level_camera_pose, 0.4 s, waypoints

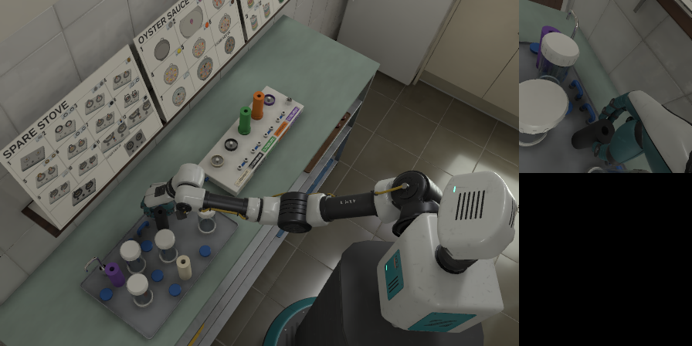R -211 1372 656, 0 100 0, -100 0 0, 34, tips 15 22 125, 24 70 126, 7 71 126, -10 40 66, -21 39 59. Base. Camera 1485, 6 86 51, 100 -8 0
R447843414500600500400500500034t500500500i500500500m500500500r500500500l500500500 B500500500

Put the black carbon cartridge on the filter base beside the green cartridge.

R447838414500600500400500500016t501518495i499490497m500491497r500500495l501500497
